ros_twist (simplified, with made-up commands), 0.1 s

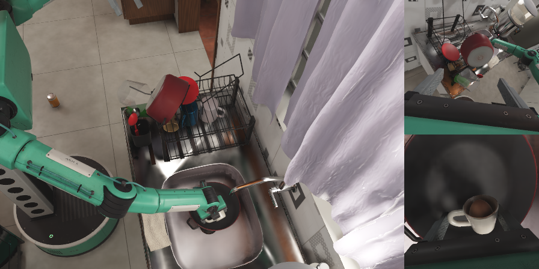R 721 -461 778, 19 0 -98, 96 21 18, 90. L 537 151 1373, 31 -66 -68, -65 -67 36, 110. Camera 496 -902 2192, 17 50 -85, 97 -25 4

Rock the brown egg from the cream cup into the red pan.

right_twist: {linear: {x: 0.005, y: 0.007, z: -0.021}, angular: {x: -0.38, y: 0.05, z: 0.21}}
right_gripper: {position: 0.078}
left_twist: {linear: {x: 0.000, y: 0.000, z: 0.000}, angular: {x: 0.00, y: 0.00, z: 0.00}}
left_gripper: {position: 0.110}
